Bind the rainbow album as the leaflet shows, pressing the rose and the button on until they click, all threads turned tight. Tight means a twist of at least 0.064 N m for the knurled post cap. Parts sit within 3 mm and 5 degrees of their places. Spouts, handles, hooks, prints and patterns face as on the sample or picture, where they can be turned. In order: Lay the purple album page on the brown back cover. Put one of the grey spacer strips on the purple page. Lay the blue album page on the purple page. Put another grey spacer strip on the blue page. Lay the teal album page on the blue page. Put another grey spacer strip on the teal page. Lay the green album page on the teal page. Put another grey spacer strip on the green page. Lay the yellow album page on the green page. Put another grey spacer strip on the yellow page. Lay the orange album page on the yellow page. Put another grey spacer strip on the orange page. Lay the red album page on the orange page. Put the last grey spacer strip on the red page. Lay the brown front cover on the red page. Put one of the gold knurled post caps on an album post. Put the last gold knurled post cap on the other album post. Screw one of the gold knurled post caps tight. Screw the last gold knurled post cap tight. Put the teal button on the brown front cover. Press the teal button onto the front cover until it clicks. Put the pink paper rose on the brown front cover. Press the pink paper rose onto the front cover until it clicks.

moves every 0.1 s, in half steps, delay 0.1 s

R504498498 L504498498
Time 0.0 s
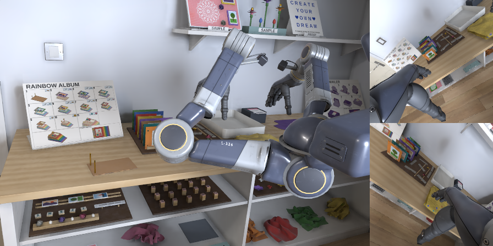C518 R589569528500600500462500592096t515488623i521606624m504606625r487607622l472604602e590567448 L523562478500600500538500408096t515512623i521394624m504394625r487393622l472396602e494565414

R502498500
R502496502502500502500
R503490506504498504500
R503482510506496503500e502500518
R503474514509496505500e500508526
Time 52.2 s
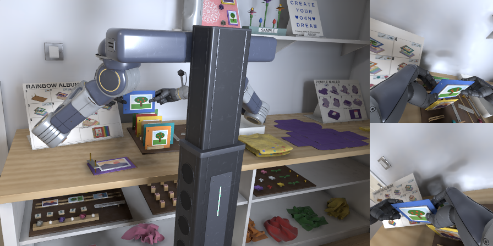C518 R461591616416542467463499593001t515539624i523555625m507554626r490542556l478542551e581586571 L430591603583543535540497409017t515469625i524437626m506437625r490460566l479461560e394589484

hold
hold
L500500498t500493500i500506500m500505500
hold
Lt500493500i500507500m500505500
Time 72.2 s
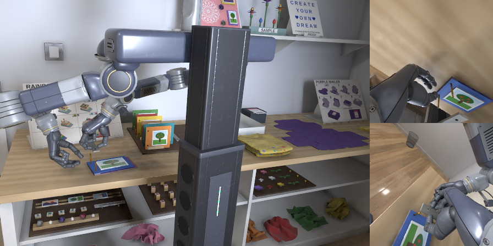C518 R418618515499600504412501453008t518530607i518562609m506544565r490542558l478541553e493558584 L399627517589544504542413527011t515466625i524440625m506440625r490460562l479460557e382560448

R502520500 L466472501l500500502
R504506500 L478480500r500500502
L490488499r500500502
hold
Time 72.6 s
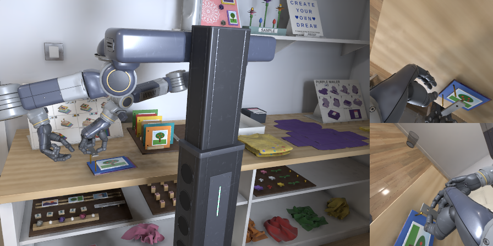C518 R418621515499600504411501454008t518530607i518562609m506544565r490542558l478541553e493560584 L394622518590544504542413527011t515466625i523440625m506440625r490460564l479460559e381557449

hold
hold
R504508500500498500500
R506518501498496502500
R506520501
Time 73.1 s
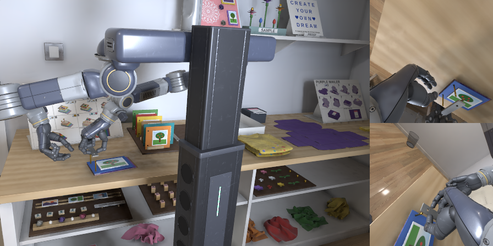C518 R418622515499600503412500452008t518530607i518562609m506544565r490542558l478541553e494561584 L393622518590544504542413527011t515466625i523440625m506440625r490460566l479460559e381557449

R504518502498498502500
R504518502
R504518500
R502516500
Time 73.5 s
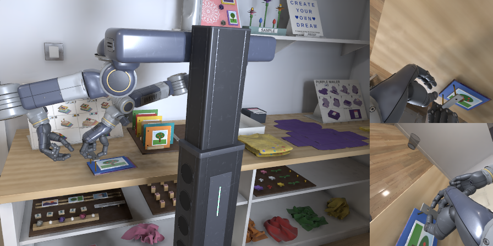C518 R418626515497600502413499451008t518530607i518562609m506544565r490542558l478541553e495563584 L393622518590544504542413527011t515466625i523440625m506440625r490460566l479460559e381557449

R502514500i500495497e496498498
R504508498e496498498
R502502500
hold
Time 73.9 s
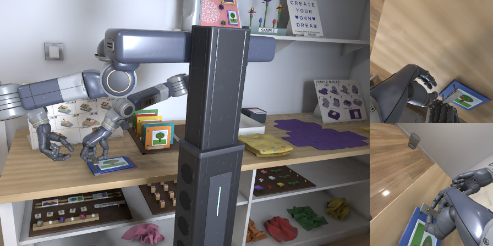C518 R418629515497600502413499451008t517530607i518562608m506544565r490542558l478541553e495564584 L393622518590544504542413527011t515466625i523440625m506440625r490460566l479460559e381557449

hold
R504498500497498494500
R504498498495498490500
hold
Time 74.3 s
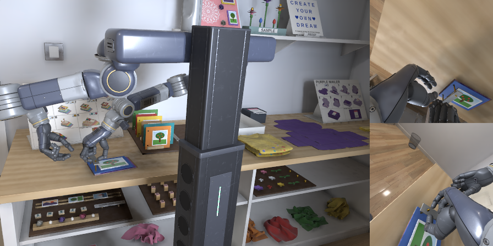C518 R419629515500600501413501451008t517530607i518562608m506544565r490542558l478541553e494563584 L393622518590544504542413527011t515466625i523440625m506440625r490460566l479460559e381557449

hold
hold
hold
R502500500
R500500500
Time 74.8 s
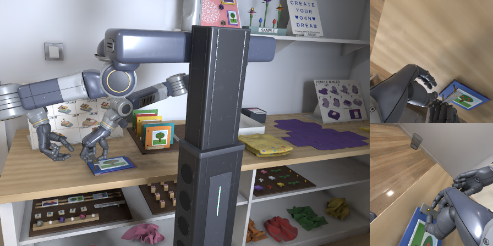C518 R419629515502600500413501450008t517530607i518562608m506544565r490542558l478541553e494563583 L393622518590544504542413527011t515466625i523440625m506440625r490460566l479460559e381557449

R502500500
hold
hold
R502498500496498496500
R502496500491498495500
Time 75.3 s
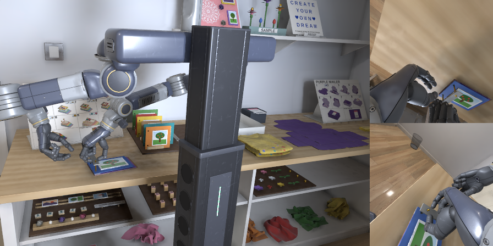C518 R419630515502600499413502450008t518530607i518562608m506544565r490542558l478541553e494564583 L393622518590544504542413527011t515466625i523440625m506440625r490460566l479460559e381557449

hold
hold
R504500498
hold
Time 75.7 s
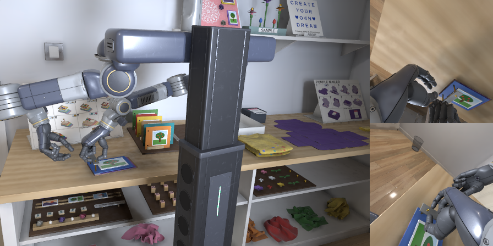C518 R418629515504600496414501450008t518530607i518562608m506544565r490542558l478541553e495564584 L393622518590544504542413527011t515466625i523440625m506440625r490460566l479460559e381557449

R502500500
hold
R502500500
hold
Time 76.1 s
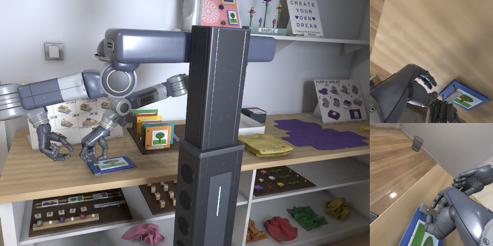C518 R418630515504600496414501450008t518530607i518562608m506544565r490542558l478541553e495564583 L393622518590544504542413527011t515466625i523440625m506440625r490460566l479460559e381557449

hold
R502498500496498498500
R502498500494496497500
R502498500496498496500
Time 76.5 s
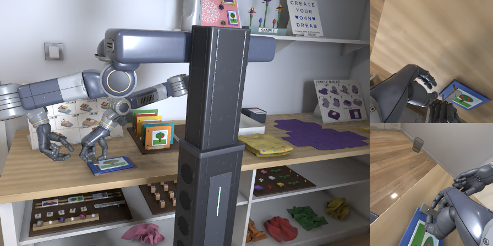C518 R418630515505600494414501449008t518530607i518562608m506544565r490542558l478541553e495564584 L393622518590544504542413527011t515466625i523440625m506440625r490460566l479460559e381557449

R502498498
hold
R504500500
hold
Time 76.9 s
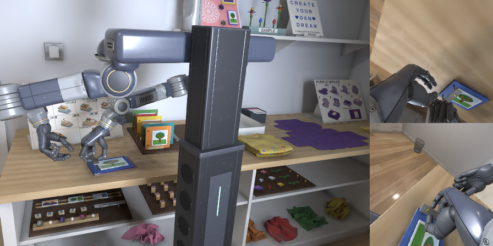C518 R418630515506600493414502448008t518530607i518562608m506544565r490542558l478541553e495565583 L393622518590544504542413527011t515466625i523440625m506440625r490460566l479460559e381557449

R502500502
R502500500
hold
hold
hold
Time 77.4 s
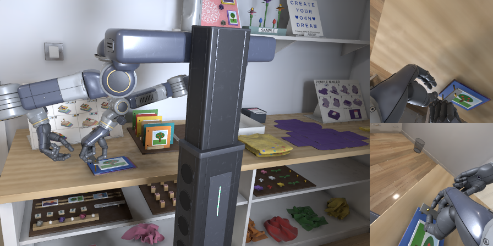C518 R418630515506600493414502448008t518530607i518562608m506544565r490542558l478541553e495565583 L393622518590544504542413527011t515466625i523440625m506440625r490460566l479460559e381557449

R504514500e498500498
R504528500502500502500
R502530498504498502500
R502526498
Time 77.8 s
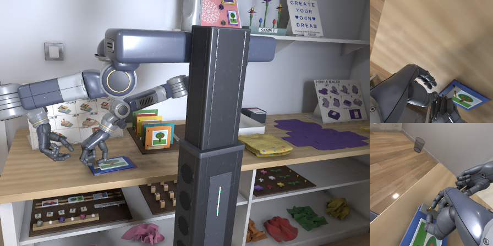C518 R418635515506600495415502448008t518530607i518562608m506544565r490542558l478541553e494566582 L393622518590544504542413527011t515466625i523440625m506440625r490460566l479460559e381557449

R502514500
hold
hold
R504500500t499502498i501496498
Rt500501499i500499499
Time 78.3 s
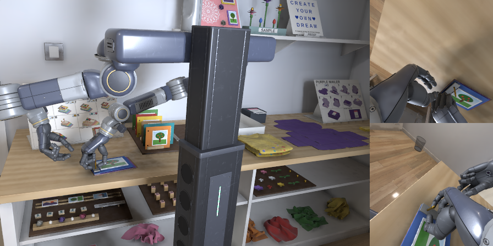C518 R418637515506600495415502448008t518530607i518562608m506544565r490542558l478541553e494567582 L393622518590544504542413527011t515466625i523440625m506440625r490460566l479460559e381557449

Rt500499500i500501500
R502496500t500497500i500502500
R502480500t500496500i500504500
R502458500t499491501i499510499m500499503r500500502l500499502
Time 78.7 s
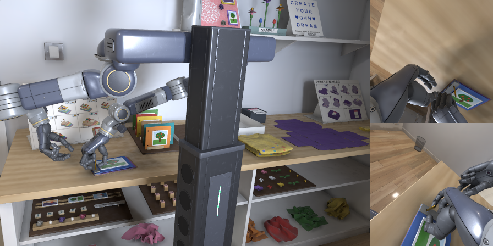C518 R418637515506600495415502448010t518529607i518563608m506544565r490542558l478541553e495567582 L393622518590544504542413527011t515466625i523440625m506440625r490460566l479460559e381557449

R502444500t497486504i497517503m500499506l500499504
R506438501500504500500t497483512i497522515m500500506r501497504e497464512
R517450508500512498500t498485514m500500505r501497504l500500503
R528462518500524498500m500500503r500498503
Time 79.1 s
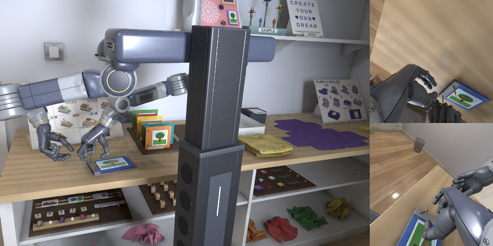C518 R419624515506600495414502450038t515511616i514586619m506544571r490540561l478540556e495560586 L393622518590544504542413527011t515466625i523440625m506440625r490460566l479460559e381557449

R545468534500540498500t500496504m500500502r500500502l500500502
R561466549502556496500r500501503l501499502
R574464560499570494500m500500501r500501502l501500501
R581462569499580494500l501500501e561496533
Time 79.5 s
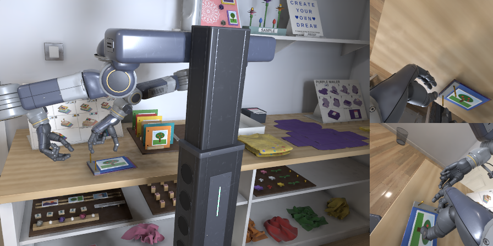C518 R428618522506600493403504476046t515505622i514589623m506544574r490539564l478540558e503558591 L393622518590544504542413527011t515466625i523440625m506440625r490460566l479460559e381557449

R583462577499584494500r500501501l500500501e559496527
R584464581499584494500e556498521
R582468585499582494500e556498519
R578470589501578494500e554496515
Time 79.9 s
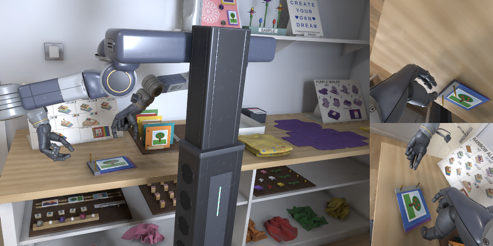C518 R448609541503599488411508544046t515505622i514589623m506544574r490540566l479539560e520558598 L393622518590544504542413527011t515466625i523440625m506440625r490460566l479460559e381557449

R575476594501574492500e557498513
R573482598499570492500e569498512
R568486602499568494500e571496508
R564490605499564494500e573498503
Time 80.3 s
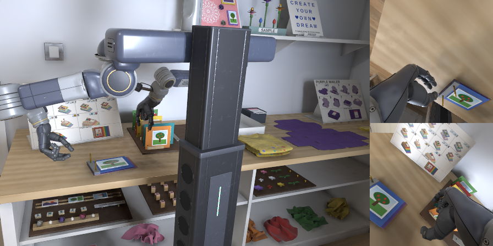C518 R464604562499599487448511585046t515505622i514589623m506544574r490540566l479539560e536558601 L393622518590544504542413527011t515466625i523440625m506440625r490460566l479460559e381557449

R560498607499558494500e576500499
R558504607499552494500e576480499
R558506605500546496500e574464497
R558510605502542496500e566476492
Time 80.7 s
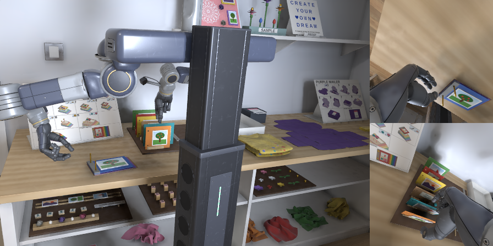C518 R475603583497599486485513598046t515505622i514589623m506544574r490540566l479539560e549556601 L393622518590544504542413527011t515466625i523440625m506440625r490460566l479460559e381557449

R558514605502538496500e561494486
R558516603500534498500e559502483
R560520603500530498500e551504481
R559522601502526498500e543500484
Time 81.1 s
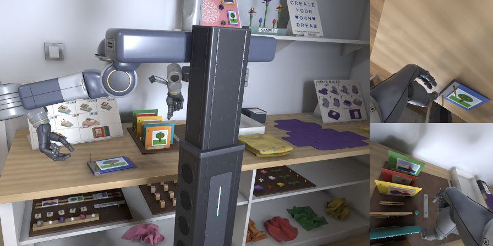C518 R489607610495599487518513598046t515505622i514589623m506544574r490540566l479539560e566554597 L393622518590544504542413527011t515466625i523440625m506440625r490460566l479460559e381557449

R559522601502524500500e533502485
R559524601502524500500e523516486
R559526599500522498500
R559528597500518498500
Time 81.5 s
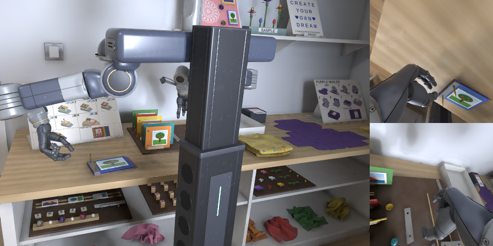C518 R502612633494599488536513592046t515505622i514589623m506544574r490540566l479539560e572556593 L394622518589544504542413527011t515466625i523440625m506440625r490460566l479460559e381557449

R559526597502516500500
R557528595502516500500e492504503
R552526588502514500500e485500507
R545524576502512500500e479504510
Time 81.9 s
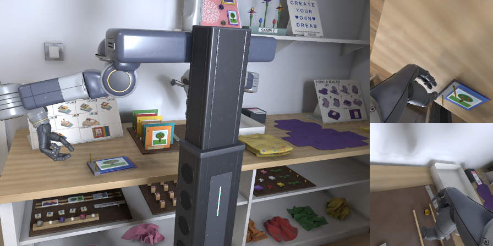C518 R515619655494599488547513587046t515505622i514589623m506544574r490540566l479539560e572557593 L394622518589544504542413527011t515466625i523440625m506440625r490460566l479460559e381557449

R536528559502510500500
R524532542502506500500
R514534521
R505530506
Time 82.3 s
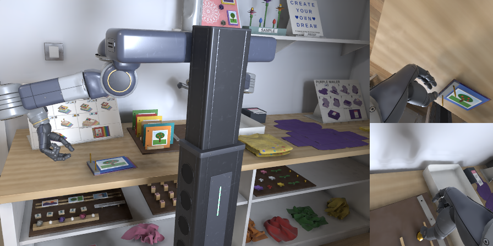C518 R522625666493599489553513584046t515505622i514589623m506544574r490540566l479539560e569559594 L394622518589544504542413527011t515466625i523440625m506440625r490460566l479460559e381557449

R500516500
R500504498
hold
hold
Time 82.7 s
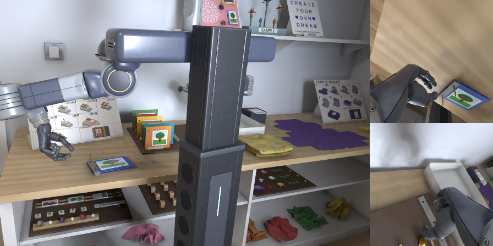C518 R523629667493599490553512584046t515505622i514589623m506544574r490540566l479539560e568561594 L394622518589544504542413527011t515466625i523440625m506440625r490460566l479460559e381557449

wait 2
R500500498
hold
R500498498
hold
R500498498
R500500498
R502510498500502500500
R502520498
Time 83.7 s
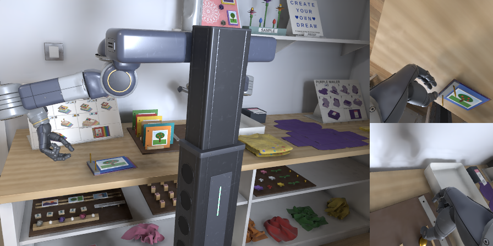C518 R523630667493599490553512584046t515505622i514589623m506544574r490540566l479539560e567562594 L394622518589544504542413527011t515466625i523440625m506440625r490460566l479460559e381557449

R500522498
R500520498
R500512496
R498502496
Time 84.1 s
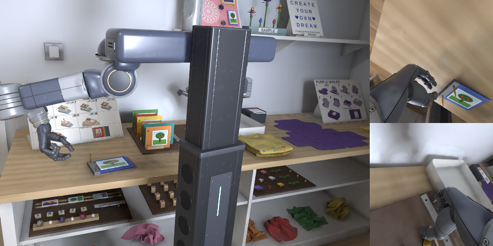C518 R522634667493599490553512584046t515505622i514589623m506544574r490540566l479539560e566564594 L394622518589544504542413527011t515466625i523440625m506440625r490460566l479460559e381557449

R489500491i501499500e491494507
R479500486500500500500
R477500486
R481500488
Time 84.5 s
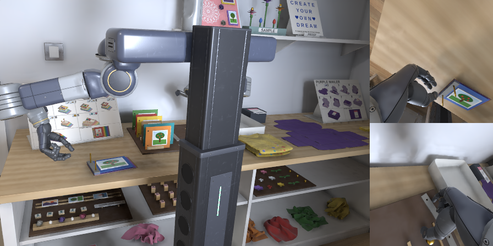C518 R519634665494599490554512584046t515505622i515589623m506544574r490540566l479539560e565563595 L394622518589544504542413527011t515466625i523440625m506440625r490460566l479460559e381557449

R489498491
R498496496
R504488500
R506478501
